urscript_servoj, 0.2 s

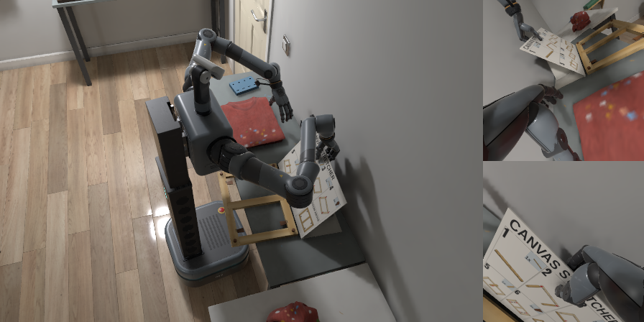R joints 71 82 -65 125 82 -85 66, 504 -224 230, -40 -4 -92, 91 -13 -39, 3, tips 17 34 123, 24 53 123, 6 53 124, -13 53 121. L joints 68 83 -78 117 118 -45 -48, 501 182 130, 0 -1 -100, -14 99 -1, 96, tips 17 20 118, 30 -113 119, 6 -114 121, -19 -114 117. Torso joints 661. Base. Camera -244 -1053 1575, 25 56 -79, 92 -39 2
servoj([1.2420, 1.4249, -1.1423, 2.1879, 1.4280, -1.4807, 1.1523]) # right
rq_move(247) # right
set_thumb([0.017, 0.034, 0.123]) # right
set_index([0.024, 0.053, 0.123]) # right
set_middle([0.006, 0.053, 0.124]) # right
set_ring([-0.013, 0.053, 0.121]) # right
servoj([1.1934, 1.4414, -1.3571, 2.0339, 2.0596, -0.7894, -0.8425]) # left
rq_move(0) # left
set_thumb([0.017, 0.020, 0.118]) # left
set_index([0.030, -0.113, 0.119]) # left
set_middle([0.006, -0.114, 0.121]) # left
set_ring([-0.019, -0.114, 0.117]) # left
set_torso([0.661])
set_base([0.000, 0.000, 0.0000])

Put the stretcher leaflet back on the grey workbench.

servoj([1.2422, 1.4253, -1.1422, 2.1878, 1.4267, -1.4804, 1.1531]) # right
rq_move(193) # right
set_thumb([0.017, 0.023, 0.123]) # right
set_index([0.025, 0.066, 0.124]) # right
set_middle([0.006, 0.067, 0.124]) # right
set_ring([-0.014, 0.065, 0.121]) # right
set_base([0.000, 0.000, 0.0002])
